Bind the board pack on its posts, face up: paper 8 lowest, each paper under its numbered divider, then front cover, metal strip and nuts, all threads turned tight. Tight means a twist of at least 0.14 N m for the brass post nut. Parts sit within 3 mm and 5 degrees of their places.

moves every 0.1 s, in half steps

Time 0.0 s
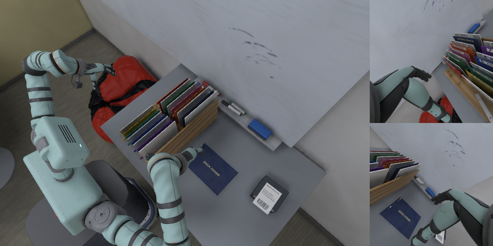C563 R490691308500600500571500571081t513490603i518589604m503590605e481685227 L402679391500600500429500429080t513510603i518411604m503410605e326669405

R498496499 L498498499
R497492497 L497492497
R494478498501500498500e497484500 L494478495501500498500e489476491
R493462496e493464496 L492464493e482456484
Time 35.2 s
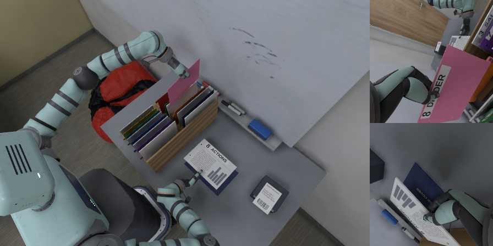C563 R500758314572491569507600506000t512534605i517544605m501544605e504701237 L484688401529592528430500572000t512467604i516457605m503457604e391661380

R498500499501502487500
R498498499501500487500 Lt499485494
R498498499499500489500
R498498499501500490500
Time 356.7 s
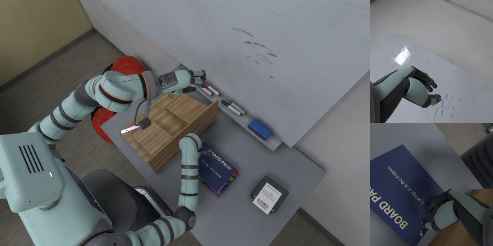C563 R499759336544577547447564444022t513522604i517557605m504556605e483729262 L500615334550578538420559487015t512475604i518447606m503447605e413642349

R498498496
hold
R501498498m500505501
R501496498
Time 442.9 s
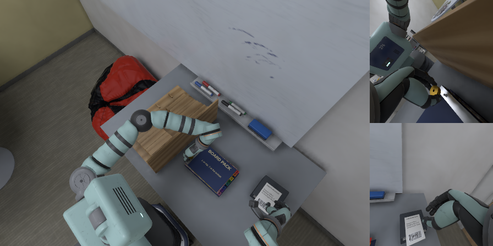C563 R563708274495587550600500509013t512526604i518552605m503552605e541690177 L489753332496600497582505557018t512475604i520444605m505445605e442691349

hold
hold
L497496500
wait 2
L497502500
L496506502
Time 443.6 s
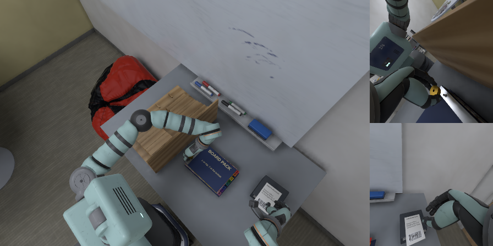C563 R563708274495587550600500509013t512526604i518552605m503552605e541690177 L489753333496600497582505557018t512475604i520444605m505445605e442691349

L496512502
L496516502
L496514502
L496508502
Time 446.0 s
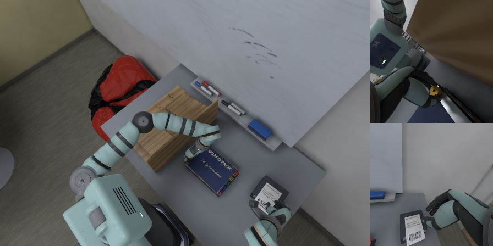C563 R562708274495587550600500509013t512527604i518552605m503552605e541690177 L488759333496600497582505557018t512476604i520445605m506445605e442695349

R472520526500474500500t500505500m500494500 L498502499
R455540546500454500500t500505500i500495500m500494500 L497502497m500506498
R443556562500440500500t500505500i500495500m500494500e524556534 L496500499501504498500
R438566568500434500500t500505500i500495500e527574545 L497500500500540500500
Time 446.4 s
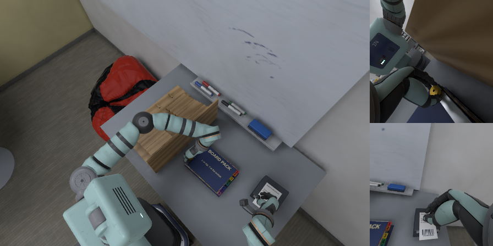C563 R553717283480587545592501540000t513533605i518546606m503544606e544697181 L488760333496600498583504556018t512475604i520445605m506445605e442696349

R435568568501432498500t500502499i500497499m500498499 L498500499500582500500
R435570568503432500500t501512495i499491496m501495497 L497498497501602498500
R435574568502434501500t503523490i499484493m501492496 L497498497500606500500
R435576568500436500500t502518493i499488495m500494497 L497498500500606500500
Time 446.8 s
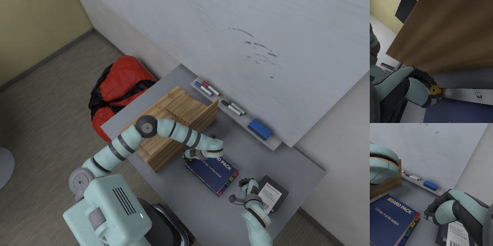C563 R541731296462587532565500576000t512536604i517543605m504541605e548714194 L488760333496600500600504499018t513475604i520444605m506445605e449687340

R436574567500436500500t502508497i500494498m500498499 L497498500500606500500
R442570561500442500500t501500499i502498499m499500500 L496498499500606500500
R448562553502452501500 L496498499500606500500
R460546540503464500500 L496498502500606500500
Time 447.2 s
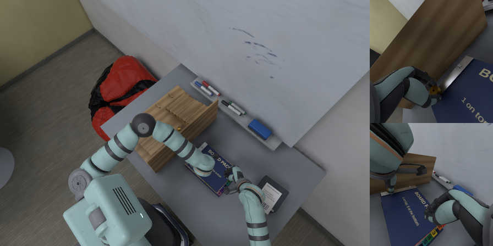C563 R527749311451586510520501598000t512536604i518543605m503541605e547728212 L488760333497600503560504420018t513475604i520445605m506445605e447677338

R475530526501476498500 L496498502500604500500
R487522512500488497500m501500500 L496498499500604500500
R495520503m501499500 L496498502500604500500e451478534
R497524500500500500500 L496498502500604500500
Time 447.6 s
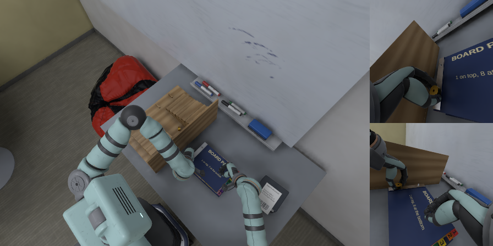C563 R523756314451587504509500600000t512536603i518543605m503541605e545733217 L488760333500600504483504402018t513476604i520445605m506446605e438669342

R497530500 L496498502498598499500t500490497i499505499m500503499
R498526499 L497498500498562499500t500496499i500502499m500501499
R498518499 L497498500501522498500t500501500i500499500m500499500
R500512497 Lt500502500m500499500
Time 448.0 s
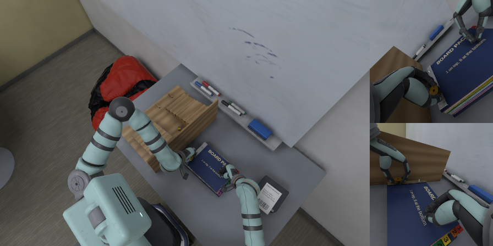C563 R523762314450587504509500600000t513535603i518543605m504540604e543736216 L488760333503600504438505421019t514476604i520444605m506445605e429668348

R500512497 Lt499502500i500499500m500498500
R500516497t500503499 Lt500503500i500498500m500498500
R500516497 L500498500497494500500
R501516496 L502498501499458502500
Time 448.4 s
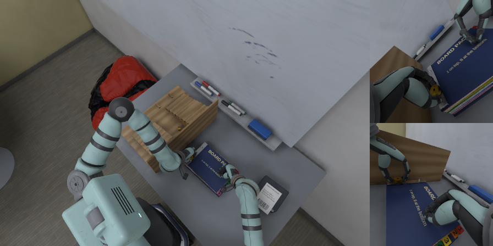C563 R523762315450587505509499600000t513535604i518543605m504539603e543737217 L487760333503600503440504420025t513479604i520441605m506442605e429668348

L503498500500418500500
L505496497501398498500t500501500i500501500
L504496498502394501500m500499500
L501496498502394501500i500500501
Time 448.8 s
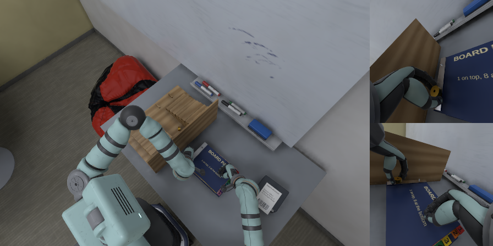C563 R523762315450587505509499600000t513535604i518543605m504539602e543737217 L488760333500600504506504400026t513480604i520442605m506442605e442671340

L501496498500394500500i500499500
Rm499502502 L503496500500394500500
L503498500500396500500
L501498498500396500500t499500500e516550506
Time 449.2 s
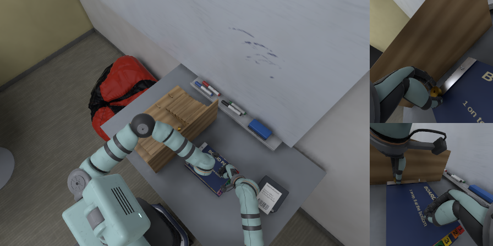C563 R523762315450587505509499600000t513535604i518543605m504538602e543737217 L488760333497600503577504437027t513481604i520441605m506441605e449679337

L500496500500396500500
Ri499497499m500502503 L500498503500398500500
L500498503500396500500
L500498500500396500500
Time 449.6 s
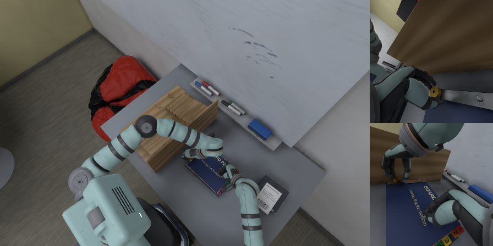C563 R523762315450587505509499600000t513535604i518543605m504538602e543737217 L488760333496600500599504512027t512481604i520441605m506441605e448689342

L497498500500402500500t500498500i500502500m500501500
L499496502500438500500t500495500i500504500m500504500
L500498500500478500500t500495500i500504500
L500498497500496500500t500495500i500504500m500504500
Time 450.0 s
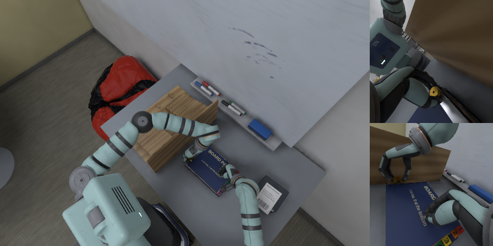C563 R523762315451587505509500600000t513535604i518543605m504538602e543737216 L488760333497600498582504557022t512478604i520443605m506443605e442695349

Lt500497499i500501500m500501500
Lt501491497i500502499m500503499
L500498500500506500500t501486496i499504499m499505498
L500498497500542500500i499504499
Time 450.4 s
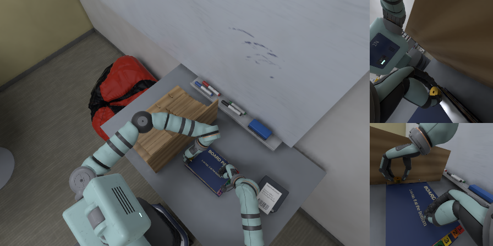C563 R523762315450587505509499600000t513535604i518543605m504538602e543737217 L488760334497600497583504556018t513476604i520446605m505444605e442695349

L501498496500582500500t501487497i499505499m500507498
L501498496500602500500t500487496
L498498496502606501500t499487496
Rt500503499 L498498496502608501500
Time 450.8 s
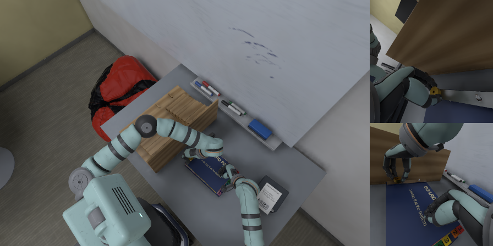C563 R523762315450587505509499600000t513535604i518543605m504538602e543737217 L488760333496600500599504490017t515476604i520447605m505446605e449687340

L500498497500608500500
Ri500498500 L497498497500606500500
L497498497502606501500t497486496
Rm499503503 L496498499502606501500e475464510
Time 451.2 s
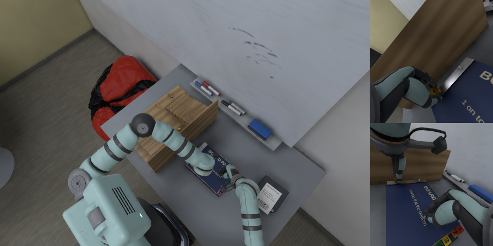C563 R523762315450587505509499600000t513535604i518543606m504538602e543737217 L488760333497600503568504427017t515476604i520447605m506446605e448677337

L496498499500608500500
L496498499500608500500
L496498499500606500500
Rm500503503 L494498500499606502500t496486496
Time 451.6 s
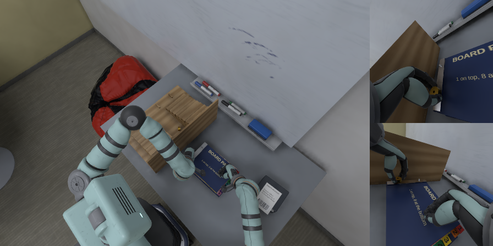C563 R523762314450587505509499600000t513535604i518543606m504538602e543737217 L488760333501600505484505401017t515476604i520447605m506445605e439670342

L496498502499602502500t496489497i500503499m500504498
L496498502500566500500t498496499i500501499m500502499
L496498502500524500500t500501500i500499500m500500499
Ri499497499 Lt500501500m500499500
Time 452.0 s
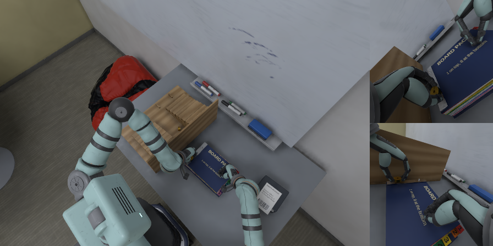C563 R523762314450587505509499600000t513535604i518543606m504538602e543737216 L488760333503600503439504421020t515477605i520446605m506445605e429668348

Lt500502500i499499500m500498500
Lt500502500i499498500m500498500
Lm500498500
Li500499500
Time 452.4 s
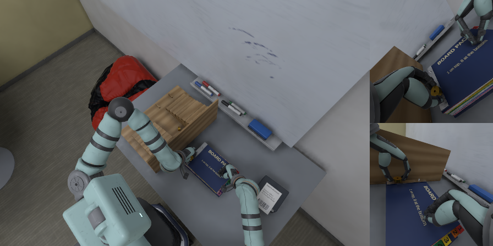C563 R523762314451587505509499600000t513535604i517543606m504537601e543737217 L488760333503600503439504421024t515480605i519443605m506443605e429668348

Lm500499500
Ri500498499
Lm500499500
Lt499500500i500499500
Lt498500500
Li500499500
Li500499500
L501498498
L504500498
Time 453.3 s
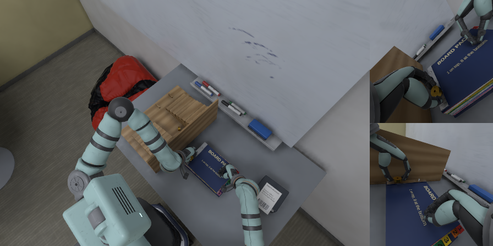C563 R523762314451587505509500600000t513535604i518543605m504537601e543737217 L488760333503600503439504421026t513480605i520441605m506441605e429668348

hold
hold
hold
L500498500500456500500
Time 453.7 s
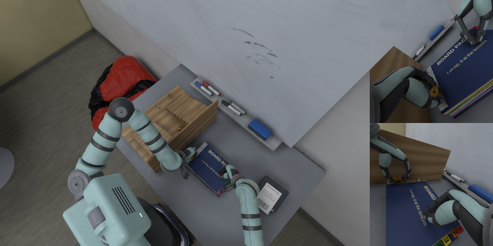C563 R523762314451587505509500600000t513535604i518543605m504537601e543737217 L488760333503600503439504421026t513480605i520441605m506441605e430668348

L500498500500410500500
L503498497500396500500
L501498498502394501500
L500498500502394501500
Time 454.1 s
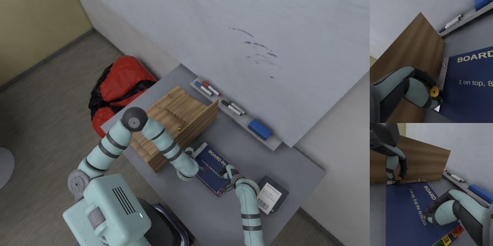C563 R523762314451587505509499600000t513535604i518543605m504538602e543737217 L488760333499600504519504402027t513480605i520441605m506441605e442671340

L501498498500394500500e537544485
Re494512500 L501498498500396500500
L498500499500396500500
L500500500500396500500
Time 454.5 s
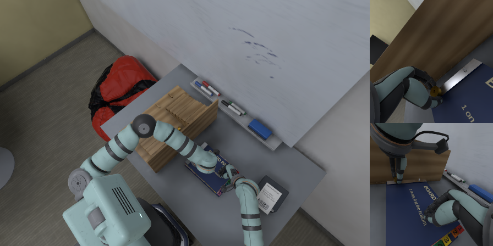C563 R523763314451587505509500600000t513535604i518543605m504538601e543738217 L488760333497600502584504446026t513480605i520441605m506441605e449681338

Rt500503499 L502498501500396500500
L499500502500396500500
L499500502500398500500
L499500502500398500500
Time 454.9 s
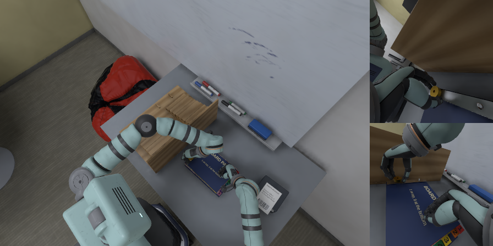C563 R523763314451587505509500600000t513535604i518543605m504538601e543738217 L488760333496600499597504524026t513480605i520441605m506441605e448690342

L499498502500404500500t500497500i500502500m500502500
L499498502499440502500t500494500i500504500m500505500
hold
L500498497500498500500t500499500m500502500
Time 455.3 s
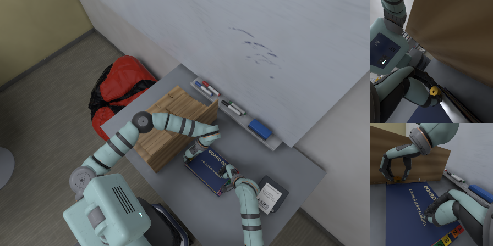C563 R523763314451587505509500600000t513535604i518543605m504537601e543738216 L488760333496600497582505557020t513477605i520444605m506443605e442696349

Lt500495499m499502499
Lt501489497i500503499m499504498
L500500497500508500500t501485495i499505498m499506497
L500498497500546500500t500489496i500504498m500505498
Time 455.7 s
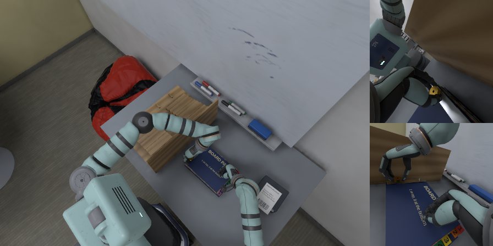C563 R523763315451587505509500600000t513534604i518543605m504537601e543738217 L488760333496600497586504551018t514475604i520445605m505444605e443696349

L501498496500586500500t500490497i500504499m500505499
L501498496500602500500t499488497m500506499
L500496497500606500500t499487496i499505499m500506498
L500498497503608500500t498486496
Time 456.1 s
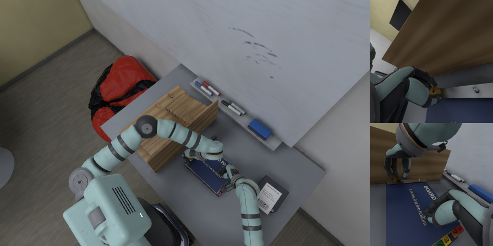C563 R523763314451587505509500600000t513535604i518543605m504538601e543738217 L488760333496600501597504478017t515475604i520446605m505445605e449687340

L498498499503608500500m500506498
L497496497500608500500
L497498497499606502500
L498498499502606501500
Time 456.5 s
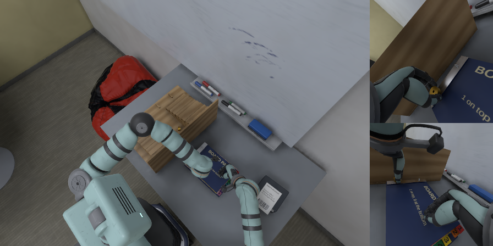C563 R523763314450587505509499600000t513535604i518543605m504538601e543738217 L489760333498600504551504414017t514476604i520446605m505445605e447677337

L497498500502608501500e469470518
L497496500500608500500
L497496500500606500500
L496498502500606500500
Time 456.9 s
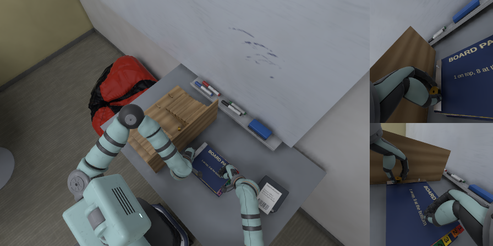C563 R523763314450587505509499600000t513535604i518543605m504538602e543738217 L489760332501600504473505404017t514476604i520446605m505445605e439670342

L496498502500600500500t498489497i499503499m500505498
L497496500500562500500t499496499i500501500m500501500
L497496500500522500500t500501500i500499500m500499500
Li500499500m500499500
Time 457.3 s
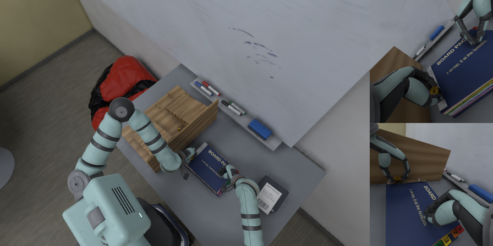C563 R523763314451587505509500600000t513534604i518543605m504537601e543738217 L488760332503600504439505421020t515477605i520445605m505444605e430668348

Lt499502500i500499500m500498500
L500498500t499502500i500498500m500497500
Lt499502500
Lm500499500
hold
Lt499501500
Li500499500
Lt499501500
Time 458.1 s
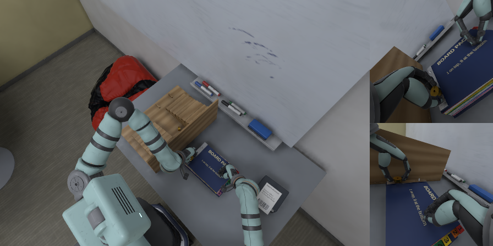C563 R523763314451587505509500600000t513534604i518543605m504537601e543738217 L488760333503600504439505421025t514480605i520442605m505441605e429668348

L500498500500494500500
L500498500499456502500
L503498500499414502500t499500500i500499500
L504498498500396500500
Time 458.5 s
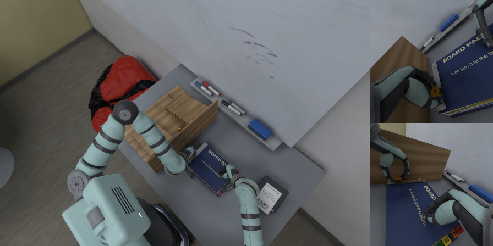C563 R523763314451587505509500600000t513534604i518543605m504537601e543738217 L488760333501600503468504405026t513480605i520441605m505441605e436669344

L503500497502394501500m500499500
L500500497502396501500
L501498498500396500500
L500498500500394500500
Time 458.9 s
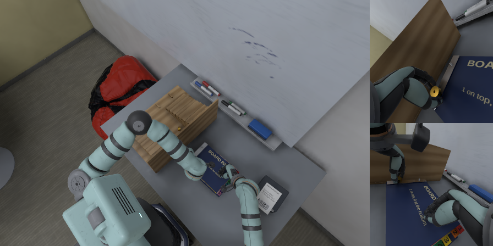C563 R523763314451587505509500600000t513535604i518543605m504537601e543738217 L488760333499600504538504408027t513481605i520441605m505441605e446675338

L500500500500396500500e523548498
L500500500500398500500
L500500503500398500500
L500498500500396500500
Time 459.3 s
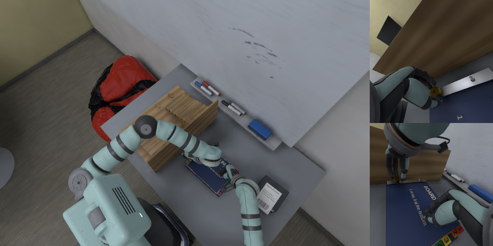C563 R523763314451587505509500600000t513535604i518543605m504537601e543738217 L488760333496600501596504474027t513480605i520441605m505440605e449685339

L500498500500396500500
L499500502500396500500
L497500503500404500500t500497500i500502500m500503500
L499498502499440502500t500494500i500504500m500505500
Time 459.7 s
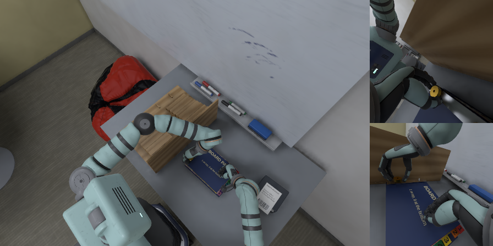C563 R523763314451587505509500600000t513535604i518543605m504537601e543738217 L488760333496600499591504542027t513480605i520441605m505440605e444694348

Lm500505500
Li500504500m500504500
Lt500497499i499500500m500502499
Lt501492498i499502500m500504498
Lt501486496i499504499m500506497
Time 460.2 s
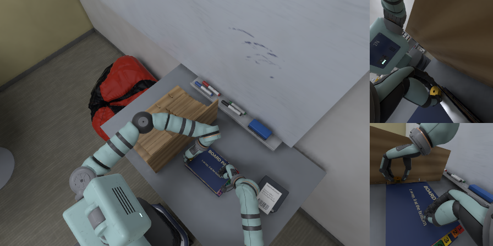C563 R523763314451587505509500600000t513535604i518543605m504537601e543738217 L488760333496600497582505557020t513477605i520444605m505444606e443695349

Li499505498m500507497
L498498499501508498500t501486495i500506498m500508497
L500498497501544498500
L500498497500584500500t500486496
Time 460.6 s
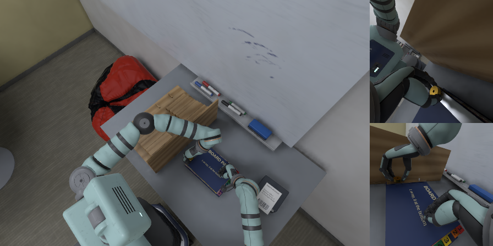C563 R523763314451587505509500600000t513534604i518543605m504537601e543738217 L488760333497600498593504536017t514475604i520446605m505445605e444694347

L500498497500602500500
L500498497502606501500
L500498497502606501500
L498498499500606500500
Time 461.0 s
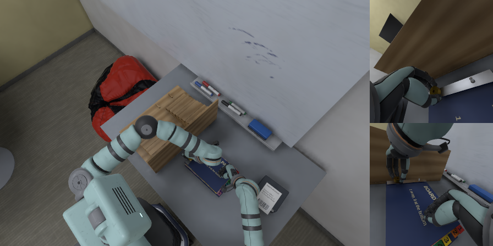C563 R523763314450587505509500600000t513535604i518543605m504537601e543738217 L488760333496600502591504458017t514476604i520446605m505445605e450684338

Rm500503503 L498498499500608500500
L498498499502608501500e480464504
L497498500502606501500
L497498500500606500500
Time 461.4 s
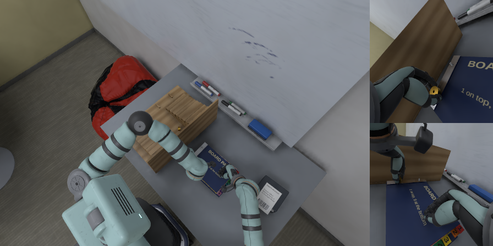C563 R523763314450587505509499600000t513535604i518543605m504538601e543737217 L488760333499600504532505405017t514476605i520446604m505445605e446675338

L497498500500606500500
L497498500500606500500
L497498500500606500500
L497498500499598502500t498489497i499503500m500505499
